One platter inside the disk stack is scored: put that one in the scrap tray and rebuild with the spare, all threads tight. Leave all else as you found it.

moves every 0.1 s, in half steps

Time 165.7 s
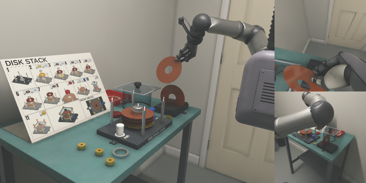C516 R547533500432571520563543565000t513533604i520542606m505543605r492535548e629502504

R454526405480530560500
R454524405480530560500
R451524404478530561500r499501499
R451526404478530561500
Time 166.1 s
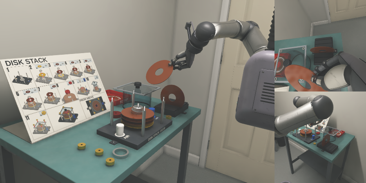C516 R538536484415545527552571547000t513533604i520542605m505543605r491536547e621498504

R451526404477530560500e412474486
R449526405479530558500e393474477
R449526405479530558500e378478467
R448526404480530560500e363482453
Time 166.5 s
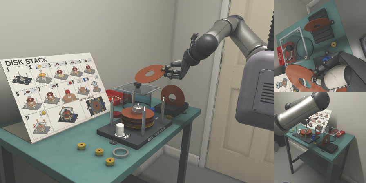C516 R529540467410517540530591529000t513533604i520542605m505543605r491536547e603492499

R448526404480530560500
R448528404478530561500
R448540407480530560500
R453556413481526554500
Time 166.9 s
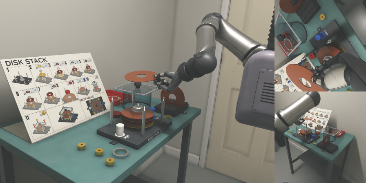C516 R520546451417491555499599515000t513533604i520542605m505543605r491536547e577493486

R467582440488518537500
R485596466493508520500
R497590490
R502572499
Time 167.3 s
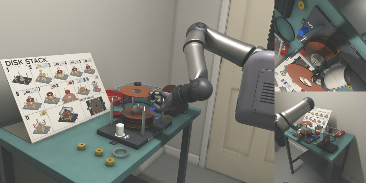C516 R517561446422483561487599511000t513533604i520542605m505543605r491536547e561503475

R503552500
R502540499
R502524499
hold
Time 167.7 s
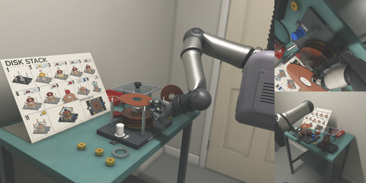C516 R517568446422483560487599511000t513533604i520542605m505543605r491536547e558508474

hold
hold
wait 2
R506502505492500493500
R511506512486500488500
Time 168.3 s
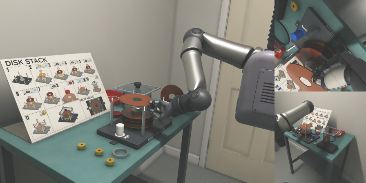C516 R517568446422484560488599510000t513533604i520542605m505543605r491536547e558508474

R511510512487500490500
R506512505
R502514499
R500516497499500498500
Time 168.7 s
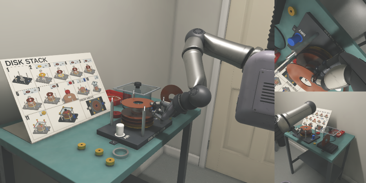C516 R518570448421492561492600504000t513533604i520542605m505543605r491536547e560509478

R500514497496500495500
R502512499493500490500
R500508500488500484500
R500504500483500478500
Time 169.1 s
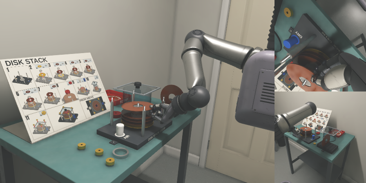C516 R519573447421496561496600501000t513533604i520542605m505543605r491536547e561510479

R500500500480500473500
R500500500478500471500
R500502500483500478500
R499504498488500484500
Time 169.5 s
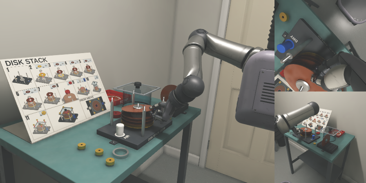C516 R519574448422519560514598488000t513533604i520542606m505542605r491536547e565509485

R499502498486500481500
R497498500480500473500
R498496501476500468500
R498496501477500470500
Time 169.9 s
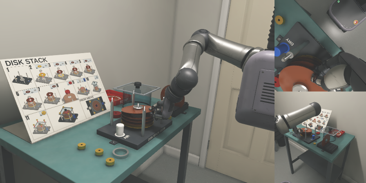C516 R519575448427536558528593478000t513533604i520543606m505542605r491536547e568509488

R497498500484500479500
hold
R499498498498500497500
hold
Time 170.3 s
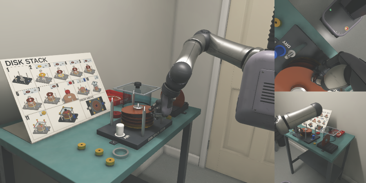C516 R519575447430547555537588471000t513533604i520543606m505543605r491536547e570509490

hold
R500500500t502513495i498493497m500494497
Rt501505498i499497499m500498499
Rt500499500i500501500m500501500
Rt500498500i500502500m500502500
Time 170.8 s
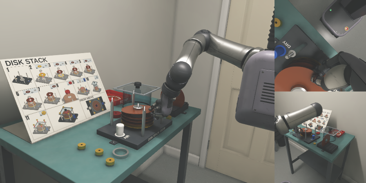C516 R519575448430547554537588471000t513533604i520544606m505544606r491536547e570509490

Rt500497500i500503500m500503500
Rt500496500i500504500m500504500
Rt500494500i500507499m499507499r500499504
Rt500497500m500505499
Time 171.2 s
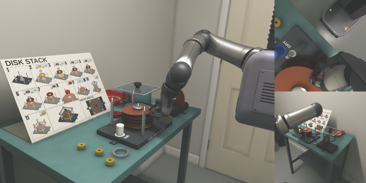C516 R518575448430547555537588471007t513529604i520548606m505548606r491536547e570509490

Rm500504500r500500505
Rr501499505
R499500498499500498500m500503501
R497498500492500489500r501499503
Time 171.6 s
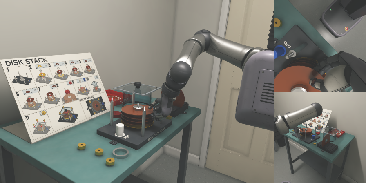C516 R519575448431547554537588471012t513527604i520552605m505551605r492534554e570509490

R499494498486500481500
R505494494487500482500
R513496488
R523490480m500499500
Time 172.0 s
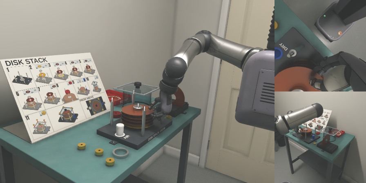C516 R519575447435557551545582465013t513527604i520552605m505553606r492534555e571510491

R531480474
R531472474
R524472479
R515482486
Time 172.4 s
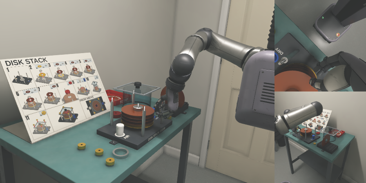C516 R524571443435557551545582465012t513527604i520552605m505552605r492534555e571507490

R507490492
hold
hold
hold
R499484498t500490501i500509501m500509500
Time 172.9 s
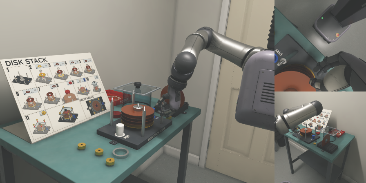C516 R525570442435557551545582465012t513527604i520552605m505552605r492534555e572506490

R499464498t500482501i500517501m500518500
R499436498502498499500t500475500i500524500m500524500
R499418496502494496500
R492430489510478483500
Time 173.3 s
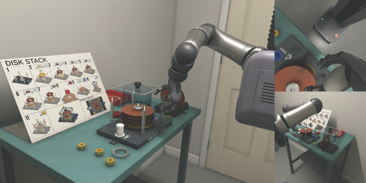C516 R525561442435557550546582466056t513505605i520574606m505574606r492534555e574502490

R483454480520462470500
R476480475527448460500
R472492473531444457500m500501500
R472500473529444456500
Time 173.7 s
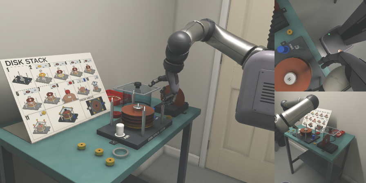C516 R522555439436564542566574488063t513501604i520578605m505577605r492534555e568499482

R474500472529444456500e457490435
R474500472528444457500e463480428
R474500472529442458500e473464418
R474500472529442458500e480456410
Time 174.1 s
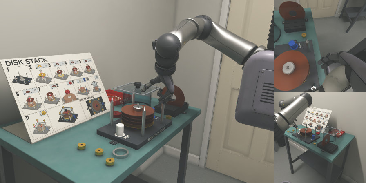C516 R517556433442575532581550531064t513501604i520578605m505578605r492534555e561496470

R474498472531442457500e480472413
R474498472529444456500e481482414
R474500472528444457500e482492419
R474500472526442458500e485498429
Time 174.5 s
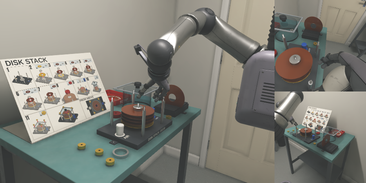C516 R513556428453584528574520565064t513501604i520578605m505578605r492534555e558491454

R474500472526440461500
R474500472522436463500
R472500473519432468500e490512477
R472502473511428472500
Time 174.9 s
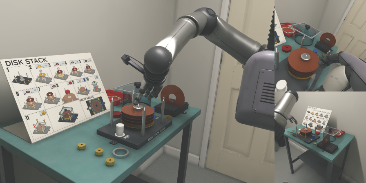C516 R508556423463590525545494589064t513501604i520578605m505578605r492534555e556493446

R475502474508428474500
R476500475505428476500
R475500474503426478500
R474500475503426478500
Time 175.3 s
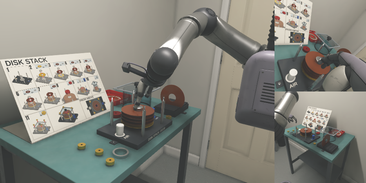C516 R504557418469594513501487599064t513501604i520578605m505578605r492534555e556492447

R474500475505426476500
R474500475505426476500
R472500473503426478500
R472500473503426478500
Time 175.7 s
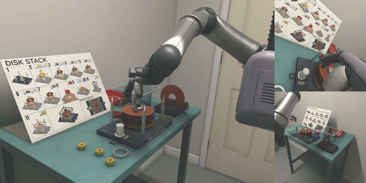C516 R499557413480598504455487588064t513501604i520578605m505578605r492534555e557492451

R474502472503428478500
R474510472505428476500
R475524474505430476500
R479564478503440480500
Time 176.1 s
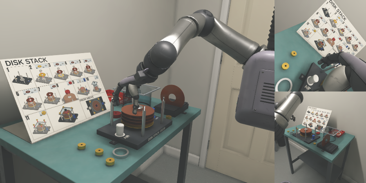C516 R495559408493600500420495560064t513501604i520578605m505578605r492534555e557494455

R484604485502454486500
R490626490501474492500
R496624495
R500598497
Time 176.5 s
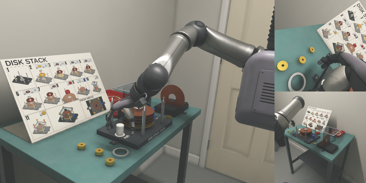C516 R493579406501600501409500542064t513501604i520578605m505578605r492534555e552504455

R502568499
R502536499498500501500
hold
hold
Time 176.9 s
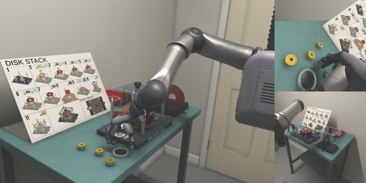C516 R493588406500600500409500542064t513501604i520578605m505578605r492534555e550508454

hold
hold
hold
R503498500
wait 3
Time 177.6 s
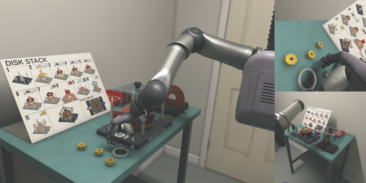C516 R493588406500600500409500542064t513501604i520578605m505578605r492534555e550508454

R503514500
R503530500
R503540500
R500538500e491536502
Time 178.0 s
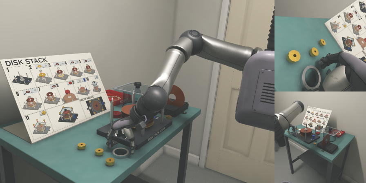C516 R493593407500600500409500542064t513501604i520578605m505578605r492534555e550510454

R502524499e494530505
R502512499
hold
hold
Rt500506500i500495500m500496500
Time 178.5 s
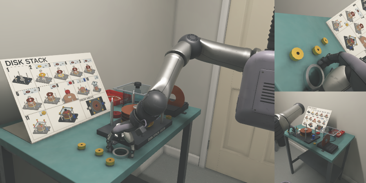C516 R493595406500600500409500542064t513501604i520578605m505578605r492534555e549514454

Rt500507500i500494500m500495500
Ri500494500
Rt500506500i500495500m500495500
Rt500505500i500494500m500495500
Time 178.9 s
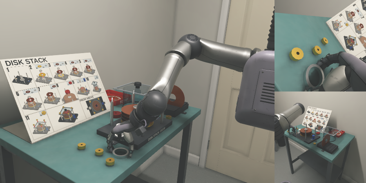C516 R493595406500600500409500542052t513508604i520571605m505574605r492534555e549514454

Rt500505500i500495500m500495500
Rt499500500i500499500m500495500
Rm500495500
Rm500495500
Rt501503500i500499500m500499500
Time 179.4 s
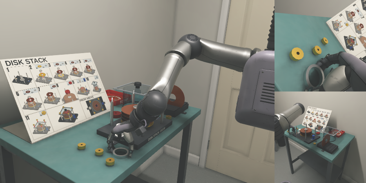C516 R493595406500600500409500542049t512508604i520569605m505569605r492534555e549514454

Rt501509500i500497500m500499500
Rt501513499i500495500m500497499r500500497
R500498500t501513499i499494500m500495499
R500484500i499493500m500494499
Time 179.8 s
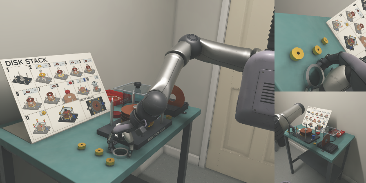C516 R493595406500600500409500542046t513510604i520569605m505569605r492534553e549514454

R500462500r499500498
R500424500t500512499r499500498
R500390500r500500498
R501364502500502500500
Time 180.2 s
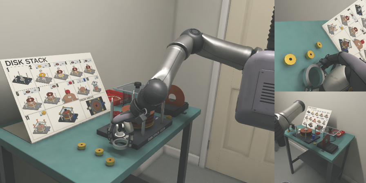C516 R493584407500600500409500542046t512510604i520569606m505569605r491534550e551508456

R503354508500508500500r500501498
R510368527502526499500
R515392551502548499500
R519432573500566500500r500501498
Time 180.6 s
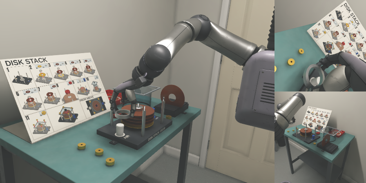C516 R494561411500600500416500554046t512510604i520569606m505569605r491535549e556496459

R521466582500576500500
R522488586500578500500
R522496586502580499500
R525496586502580499500
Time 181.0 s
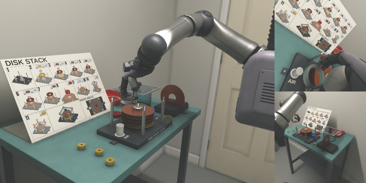C516 R498556424500600500444500583046t512510604i520569606m505569605r491536547e559493461

R525496586502580499500
R525496586502580499500
R525496586502580499500e508498514
R523496585502580499500e511486504
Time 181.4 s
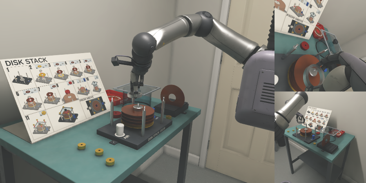C516 R502556442501600500497500600046t512510604i520569606m505569605r491536547e560494464

R521502582501576502500e510486503
R518532564501560502500e499506506
R512564543500540500500
R507572520
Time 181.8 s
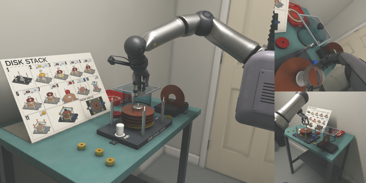C516 R505561454500600500536500593046t512510604i520569606m505569605r491536547e560494465

R502558506
R502532499
hold
hold
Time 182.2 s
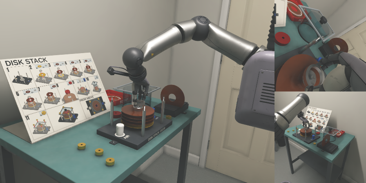C516 R505568455500600500538500592046t512510604i520569606m505569605r491536547e558498466

hold
R502504499
R500510497
R502514499
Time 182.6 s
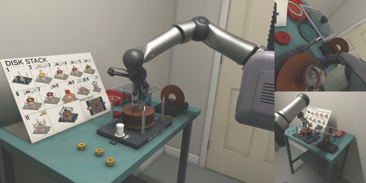C516 R505570455500600500538500592046t512510604i520569606m505569605r491536547e558498466

R502514499
R502512499
R500512497
R500514497
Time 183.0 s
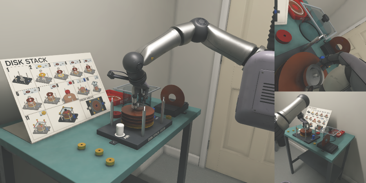C516 R506572455500600500538500592046t512510604i520568606m505569605r491536547e558499466

R500516500
R500512500
hold
R502500499
